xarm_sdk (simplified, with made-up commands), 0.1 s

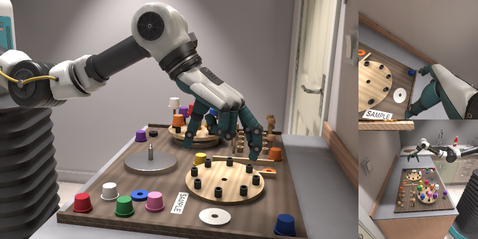R 658 -463 147, 0 0 -100, 94 -34 0, 96, tips 15 -12 123, 23 106 124, 6 106 125, -10 40 66, -21 39 60. Base. Camera 606 -1037 350, -3 96 -26, 100 3 0
arm.set_servo_cartesian([658.2, -462.7, 146.9, 179.9, -0.1, 70.0])
arm.set_gripper_position(850)
arm.move_thumb(15.1, -11.9, 123.0)
arm.move_index(23.2, 105.6, 124.3)
arm.move_middle(6.1, 105.9, 125.3)
arm.move_ring(-9.9, 40.0, 66.3)
arm.move_little(-21.1, 39.0, 59.9)
base.move(0.0, 0.0, 0.0)

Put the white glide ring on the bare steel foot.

arm.set_servo_cartesian([657.6, -461.5, 119.5, 180.0, -0.2, 70.0])
arm.move_thumb(14.9, -12.0, 123.1)
arm.move_index(22.6, 105.6, 124.3)
arm.move_middle(6.1, 105.3, 125.3)
arm.move_ring(-9.9, 40.2, 66.2)
arm.move_little(-21.4, 39.1, 60.2)
base.move(0.0, -0.1, 0.0)
